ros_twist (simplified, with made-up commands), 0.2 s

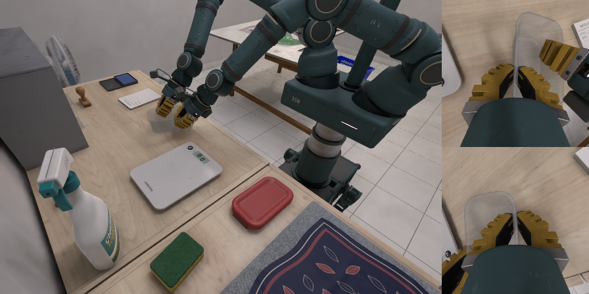R 611 -399 44, 63 -10 -77, -36 -92 -17, 1. L 594 -306 46, 53 -44 -73, -48 -86 17, 2. Camera 929 263 502, -52 -55 -66, -75 66 4

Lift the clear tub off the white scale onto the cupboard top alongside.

right_twist: {linear: {x: 0.001, y: 0.000, z: 0.002}, angular: {x: 0.00, y: 0.00, z: 0.00}}
right_gripper: {position: 0.019}
left_twist: {linear: {x: -0.002, y: -0.001, z: 0.002}, angular: {x: 0.03, y: 0.00, z: -0.01}}
left_gripper: {position: 0.020}
